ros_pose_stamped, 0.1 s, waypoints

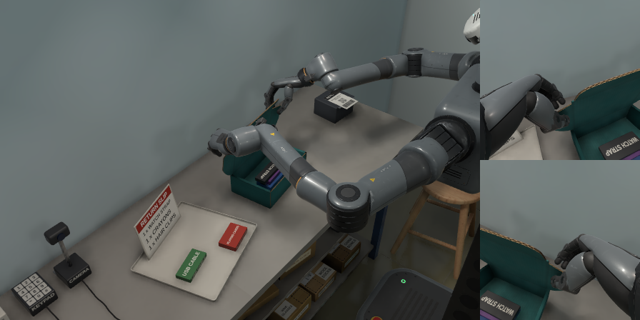R 664 80 203, 8 46 -88, 99 8 14, 24, tips 16 26 123, 25 67 125, 6 67 124, -14 67 121. L 644 345 205, 16 -44 -88, -99 -7 -14, 23, tips 17 -27 124, 25 -67 125, 6 -67 125, -14 -67 121. Camera -162 1241 1165, 50 -58 -64, -78 -62 -4
right_pose: {position: {x: 0.6639, y: 0.0797, z: 0.2031}, orientation: {x: -0.647, y: -0.723, z: -0.207, w: 0.127}}
right_gripper: {position: 0.0243}
right_thumb: {thumb_x: 0.0165, thumb_y: 0.0262, thumb_z: 0.1232}
right_index: {index_x: 0.0253, index_y: 0.0669, index_z: 0.1248}
right_middle: {middle_x: 0.0056, middle_y: 0.0670, middle_z: 0.1244}
right_ring: {ring_x: -0.0144, ring_y: 0.0673, ring_z: 0.1210}
left_pose: {position: {x: 0.6441, y: 0.3446, z: 0.2048}, orientation: {x: 0.698, y: -0.673, z: 0.217, w: 0.109}}
left_gripper: {position: 0.0235}
left_thumb: {thumb_x: 0.0174, thumb_y: -0.0268, thumb_z: 0.1238}
left_index: {index_x: 0.0253, index_y: -0.0668, index_z: 0.1247}
left_middle: {middle_x: 0.0056, middle_y: -0.0668, middle_z: 0.1245}
left_ring: {ring_x: -0.0144, ring_y: -0.0671, ring_z: 0.1209}

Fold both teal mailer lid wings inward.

right_pose: {position: {x: 0.6648, y: 0.0842, z: 0.1949}, orientation: {x: -0.648, y: -0.722, z: -0.209, w: 0.126}}
right_gripper: {position: 0.0254}
right_thumb: {thumb_x: 0.0165, thumb_y: 0.0262, thumb_z: 0.1234}
right_index: {index_x: 0.0254, index_y: 0.0668, index_z: 0.1248}
right_middle: {middle_x: 0.0056, middle_y: 0.0671, middle_z: 0.1251}
right_ring: {ring_x: -0.0146, ring_y: 0.0680, ring_z: 0.1206}
left_pose: {position: {x: 0.6442, y: 0.3414, z: 0.1966}, orientation: {x: 0.697, y: -0.675, z: 0.215, w: 0.110}}
left_gripper: {position: 0.0242}
left_thumb: {thumb_x: 0.0173, thumb_y: -0.0269, thumb_z: 0.1238}
left_index: {index_x: 0.0255, index_y: -0.0662, index_z: 0.1247}
left_ring: {ring_x: -0.0145, ring_y: -0.0671, ring_z: 0.1208}
